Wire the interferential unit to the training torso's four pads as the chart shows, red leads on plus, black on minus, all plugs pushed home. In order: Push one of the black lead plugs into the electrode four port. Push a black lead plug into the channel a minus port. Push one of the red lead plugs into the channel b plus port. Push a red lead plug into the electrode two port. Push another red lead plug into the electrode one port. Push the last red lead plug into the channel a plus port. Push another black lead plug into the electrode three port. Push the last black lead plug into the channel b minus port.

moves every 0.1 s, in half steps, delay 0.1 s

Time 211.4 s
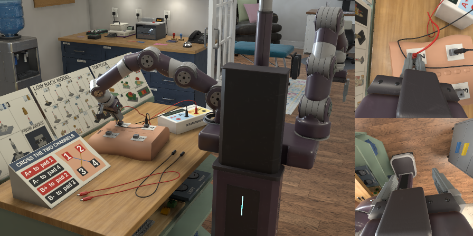C520 R667641682500600500591500459094e635550632 L433677718532580551584501446012e471595675

L503498501
L503496501
hold
L503496501
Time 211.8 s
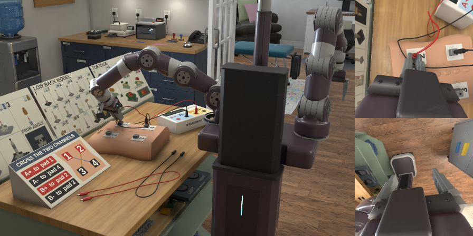C520 R666640683500600500591500460094e634550632 L433677718532581549584499446012e472594676

hold
hold
L503498501
L503500501500500500518
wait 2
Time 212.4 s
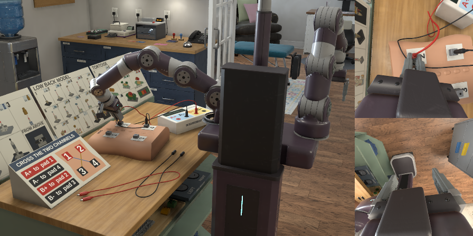C520 R666640682500600500591500460094e635550632 L433677718532581549584500446017e472594676

hold
L500498496
L492490484
L482478468497500504500
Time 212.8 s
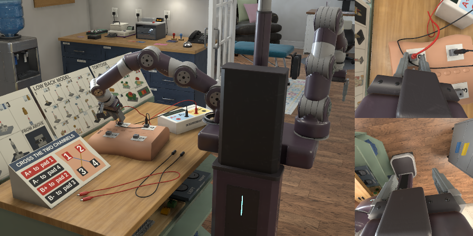C520 R666640683500600500591500459094e635550632 L433677718532581549584500446030e472594676

L469462446490496507500
L460454432483490511500
L468462444477474511500
L482474467475458512500
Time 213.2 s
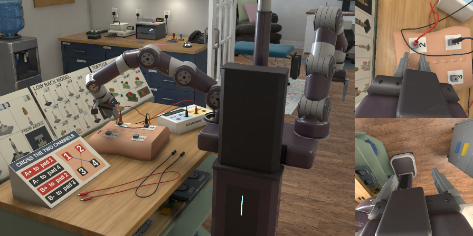C520 R666640683500600500591500460094e635550632 L426671708526586545586500449030e472591671

L491482478476450510500
L495480480477454507500
L514468484484482508500
L535456490494514510500
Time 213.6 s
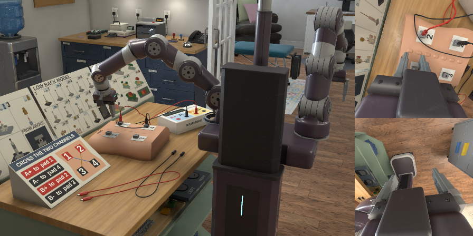C520 R666641683500600500591500459094e635550632 L423666702507594534598500479030e480580671

L545460496500536513500
L547470500501548515500
L546480502503554516500
L542484504503556516500
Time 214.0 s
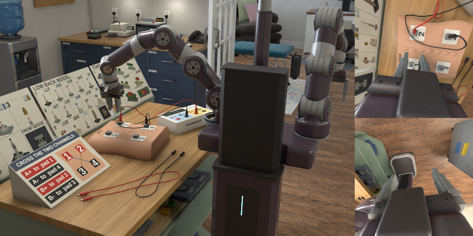C520 R666641682500600500591500459094e634550632 L431659700504595531591509460030e488571671

L542486504503556516500
L543486506503554514500
L543488506503554514500
L540490505503554516500
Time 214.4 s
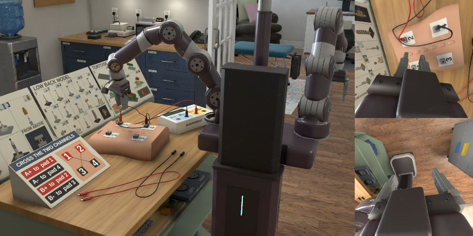C520 R666640683500600500591500459094e634550632 L439656701506595532566520428030e495566670

L540490505503554516500
L540490505503554516500
L540490505503554516500
L538492506503552516500
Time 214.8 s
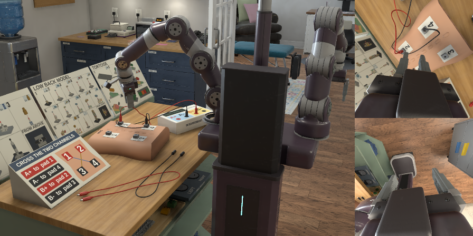C520 R666640683500600500591500459094e634550632 L448654703507595532529529409030e501562670

L538494506503552516500
L540494505503554516500
L540494505503554516500
L541494507503554516500
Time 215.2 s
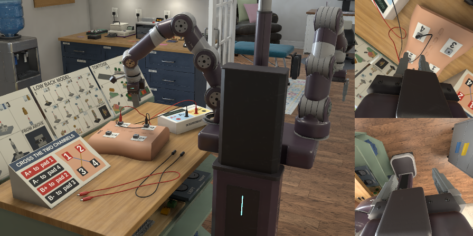C520 R666640683500600500591500459094e634550632 L456653704508595532488532406030e507559670

L541496507503554516500
L540498505503554516500
L540500505505554515500
L540500505503554516500e520488499
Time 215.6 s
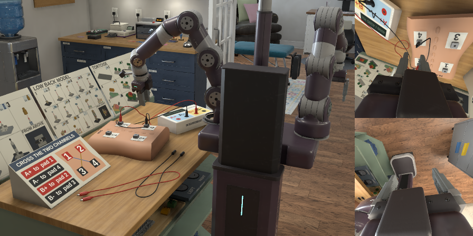C520 R666641683500600500591500459094e634550632 L464653705509595531448531420030e513556670

L540500505503554514500e522488500
L543502506503554514500e522490500
L542506504503552516500e524492499
L542506504503552516500e521492498
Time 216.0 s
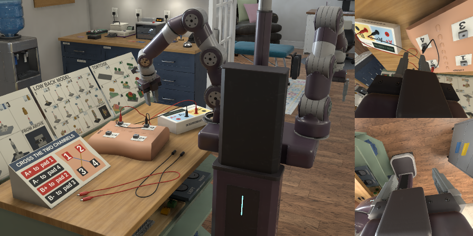C520 R666641683500600500591500459094e635549633 L473653706510595530418525449030e518554670

L540508505503554514500e520496499
L540510505503554514500e518496500
L542514504503554514500e516496501
Re500500500 L544518503503554514500e511496504
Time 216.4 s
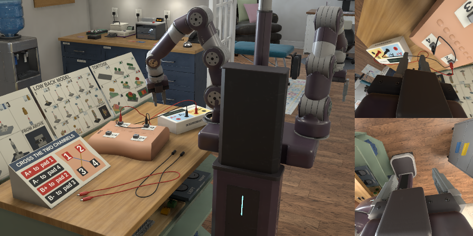C520 R666641683500600500591500460094e635549633 L482655707510595528402515486030e522553670

L544528503503554514500
L542536504503552514500
L538548504503542510500
L530558503502532508500
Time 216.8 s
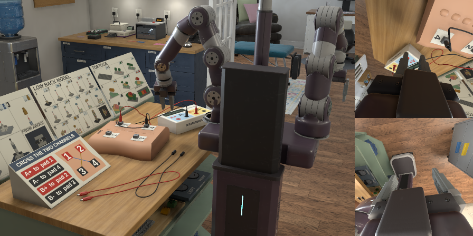C520 R666641683500600500591500460094e635549633 L491661708510596526404503526030e524552671

L518552500500518504500
L509536500
L504518498
hold
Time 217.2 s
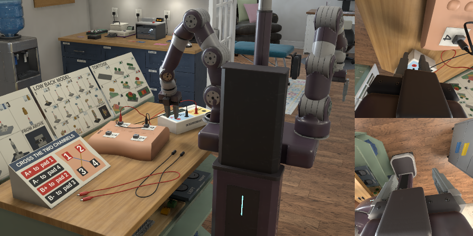C520 R666641683500600500591500460094e635549633 L495672709511596524409500541030e518556676

hold
hold
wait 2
L500500500
L498500501
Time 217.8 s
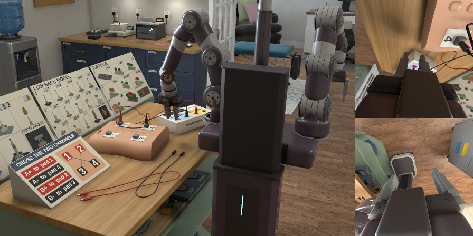C520 R666641683500600500591500460094e635549633 L495673709511596525409500540030e518556676

hold
hold
hold
B500499503
B498495512
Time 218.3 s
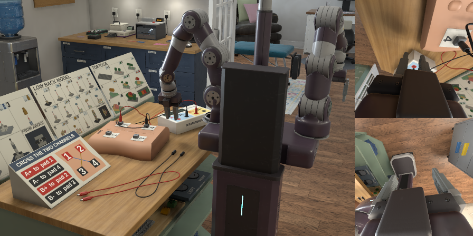C520 R666641683500600500591500459094e635549633 L495673709511596525408500540030e517556676

B496489524
B495483537
B493478549
B492474559
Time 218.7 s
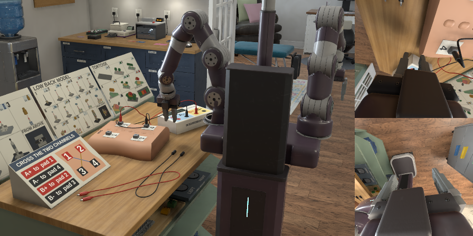C520 R665640686500600500594500466094e638549633 L493673700509596525406500534030e518556669

B491471567
B491468573
B491466575
B490465577
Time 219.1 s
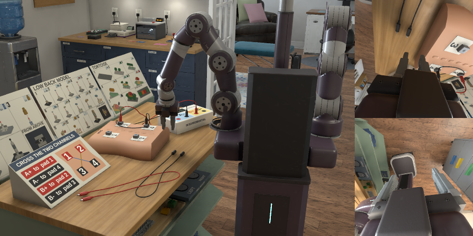C520 R663640693500600500599500484094e645549637 L491673674504596527401500515030e521556648

B490467575
B491468572
B492471566
B492474559
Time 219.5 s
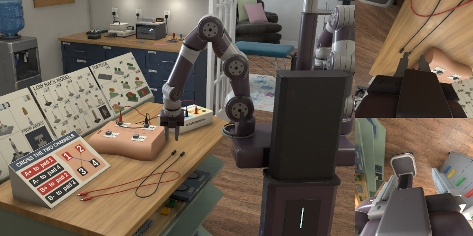C520 R659640701500600500600500507094e654549642 L495673644498596527400500493030e530556626

B493478549
B495484537
B497489524
B498495512
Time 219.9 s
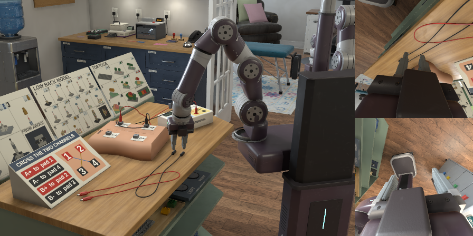C520 R655641706500600500598500522094e658549647 L501673625494596527402500478030e538556612

hold
hold
hold
hold
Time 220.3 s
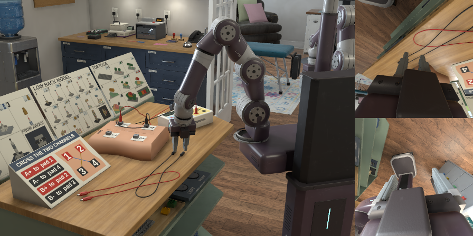C520 R653641706500600500597500524094e659549647 L502673623494596526403500476030e540556610

hold
L500512504500492500496
L497528512500486500500
L495548518501478502500
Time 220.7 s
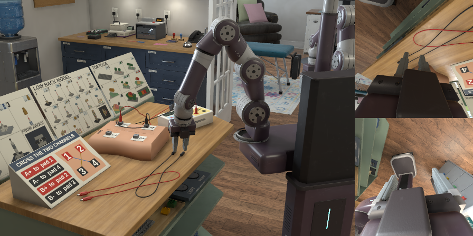C520 R654641706500600500597500524094e659549647 L502674623493596526403500474026e539557611

L494564521501474502500
L495572518500472500500
L497572517500474500500
L498562514501480502500
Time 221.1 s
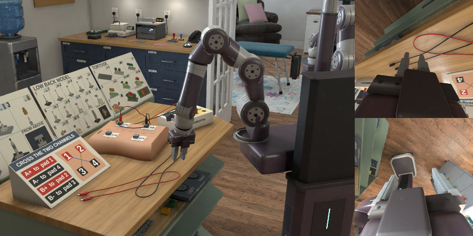C520 R654641706500600500597500524094e659549647 L501687627489596524410500457026e530566613

L500552509501486502500
L500536504501492502500
L501526502
L500516500
